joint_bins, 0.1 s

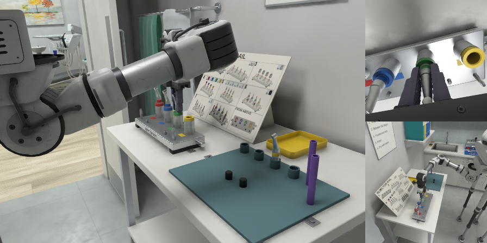R joints 23 106 -90 95 -74 88 81, 718 230 101, 0 0 -100, -17 -99 0, 17. Torso joints 611. Base. Camera 155 -544 370, 57 76 -32, 79 -61 -5

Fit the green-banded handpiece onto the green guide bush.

128 128 128 128 128 128 128 73 128 128 128 128
